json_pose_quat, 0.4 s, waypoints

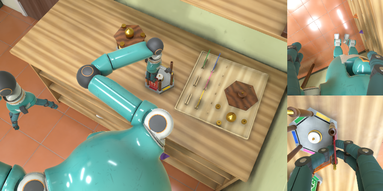R 360 -377 127, -3 4 -100, -52 85 5, 0, tips 0 -8 144, 12 6 146, -12 6 146. L 300 146 377, 0 0 -100, 0 -100 0, 126, tips 0 75 145, 12 -74 147, -12 -74 147. Base. Camera -225 -51 1257, 41 -19 -89, -47 -88 -3
{"right": {"position": [0.360, -0.377, 0.127], "rotation": [0.008, 0.270, -0.963, -0.022], "gripper": 0.000, "thumb": [0.000, -0.008, 0.144], "index": [0.012, 0.006, 0.146], "middle": [-0.012, 0.006, 0.146]}, "left": {"position": [0.300, 0.146, 0.377], "rotation": [0.000, -1.000, 0.000, -0.001], "gripper": 0.126, "thumb": [0.000, 0.075, 0.145], "index": [0.012, -0.074, 0.147], "middle": [-0.012, -0.074, 0.147]}, "base": [0.000, 0.000, 0.000]}

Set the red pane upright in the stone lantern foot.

{"right": {"position": [0.362, -0.379, 0.120], "rotation": [0.010, 0.270, -0.962, -0.029], "thumb": [0.000, 0.013, 0.133], "index": [0.012, -0.010, 0.138], "middle": [-0.012, -0.010, 0.137]}, "left": {"position": [0.300, 0.146, 0.376], "rotation": [0.000, -1.000, 0.000, 0.000]}}
